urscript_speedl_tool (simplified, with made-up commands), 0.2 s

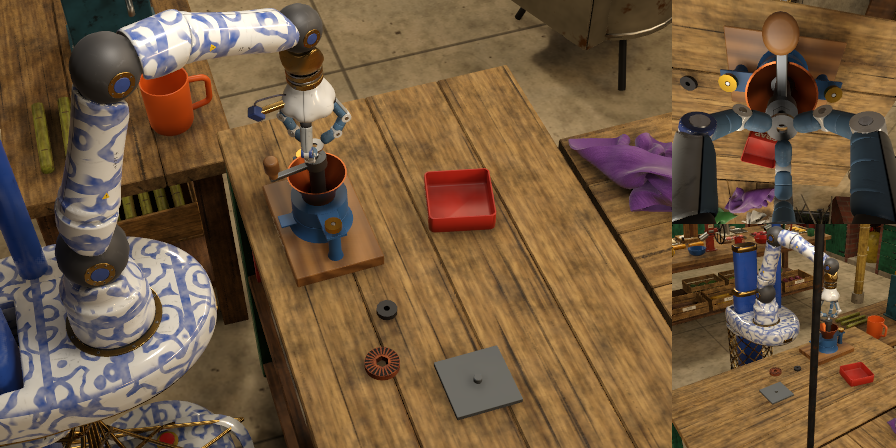R -104 1290 1348, 3 100 2, 11 -2 99, 25, tips 0 -22 132, 17 9 132, -18 10 132. Base. Camera 2295, -4 74 67, 100 5 0

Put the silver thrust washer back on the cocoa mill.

speedl(in_tool([0.000, 0.000, 0.023, 0.00, 0.00, 0.00]), a=5)
rq_move(236)
set_thumb([0.000, 0.000, 0.000])
set_index([0.000, 0.000, 0.000])
set_middle([0.000, 0.000, 0.000])
set_base([0.000, 0.000, 0.00])
